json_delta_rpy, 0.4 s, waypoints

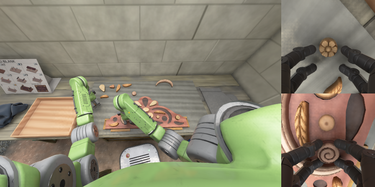R 352 27 53, 0 1 -100, -100 -2 0, 17, tips 19 -16 146, 18 17 146, -18 17 146, -18 -16 146. L 546 276 39, 0 0 -100, 86 51 0, 41, tips 19 28 146, 18 -28 147, -18 -28 146, -18 28 146. Base. Camera 103 -14 730, 55 -12 -83, -21 -98 0

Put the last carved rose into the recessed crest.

{"right": {"position": {"x": -0.3, "y": -0.2, "z": -3.5}, "grip": 0.02, "thumb": {"thumb_x": -0.9, "thumb_y": 10.4, "thumb_z": -3.9}, "index": {"index_x": 0.0, "index_y": -13.9, "index_z": -5.1}, "middle": {"middle_x": 0.0, "middle_y": -15.9, "middle_z": -5.9}, "ring": {"ring_x": 0.0, "ring_y": 14.4, "ring_z": -5.7}}, "left": {"position": {"x": -0.2, "y": -0.2, "z": -4.9}, "rotation": {"roll": 0.0, "pitch": -0.1, "yaw": 0.0}, "thumb": {"thumb_x": 0.0, "thumb_y": 0.1, "thumb_z": 0.0}, "index": {"index_x": 0.0, "index_y": -0.1, "index_z": -0.1}, "middle": {"middle_x": 0.0, "middle_y": -0.1, "middle_z": -0.1}, "ring": {"ring_x": 0.0, "ring_y": 0.1, "ring_z": -0.1}}}
